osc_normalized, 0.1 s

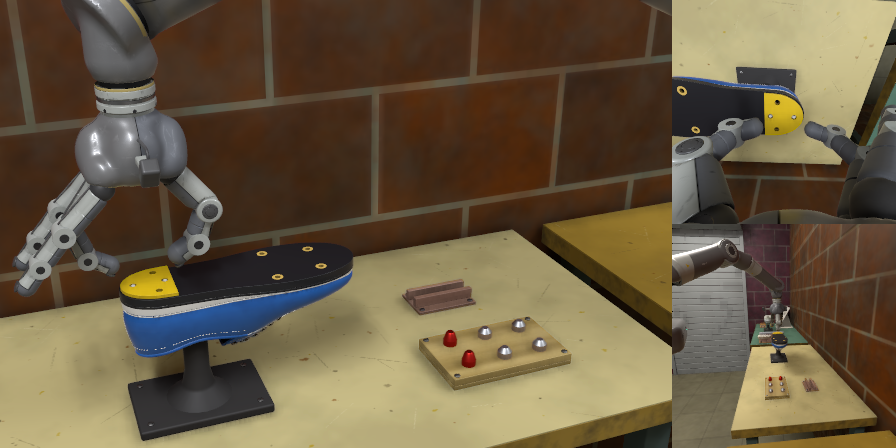R 685 365 195, 0 0 -100, 35 94 0, 52, tips 0 -39 162, 30 123 158, 0 37 164, -30 123 158. Base. Camera -113 767 626, 70 -59 -41, -65 -76 -1

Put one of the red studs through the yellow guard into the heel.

[-0.004, -0.001, 0.014, 0.000, 0.000, 0.000, 0.31, 0.000, 0.000, 0.000, 0.000, 0.000, 0.000, 0.000, 0.000, 0.000, 0.000, 0.000, 0.000, 0.000, 0.000, 0.000]
